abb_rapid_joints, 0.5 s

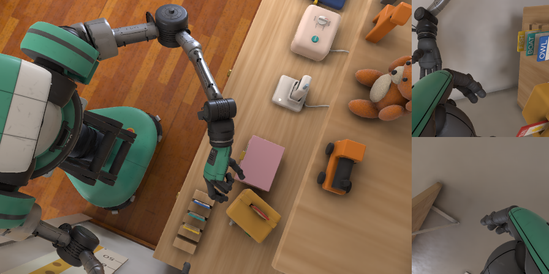R joints 49 12 9 105 63 -59 61, 641 -164 384, 27 96 10, 96 -27 3, 96, tips 15 -12 123, 21 106 124, 4 106 125, -13 107 122, -28 104 102. L joints 83 47 -55 101 97 -51 -84, 619 60 253, 75 -29 -59, 33 94 -4, 58, tips 15 -11 125, 24 -83 126, 7 -83 125, -10 -40 66, -21 -39 59. Torso joints 159. Camera 559 28 1089, -7 15 -99, 92 39 0
T_ROB_R: MoveAbsJ [48.5,11.9,8.7,105.2,63.1,-59.2,60.6], vmax, fine, tool0;
T_ROB_R: g_MoveTo 96.0;
T_ROB_R: Set_thumb [14.9,-12.0,123.1];
T_ROB_R: Set_index [21.1,105.7,124.2];
T_ROB_R: Set_middle [4.0,106.3,125.3];
T_ROB_R: Set_ring [-12.5,106.7,121.6];
T_ROB_R: Set_little [-28.1,104.4,102.2];
T_ROB_L: MoveAbsJ [82.5,46.9,-54.9,100.7,97.4,-50.6,-83.9], vmax, fine, tool0;
T_ROB_L: g_MoveTo 57.7;
T_ROB_L: Set_thumb [14.9,-10.6,124.7];
T_ROB_L: Set_index [24.2,-83.3,125.9];
T_ROB_L: Set_middle [6.6,-83.5,125.4];
T_ROB_L: Set_ring [-9.8,-40.4,65.9];
T_ROB_L: Set_little [-21.2,-38.8,59.3];
Set_torso [158.9];

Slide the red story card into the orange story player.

Stop;
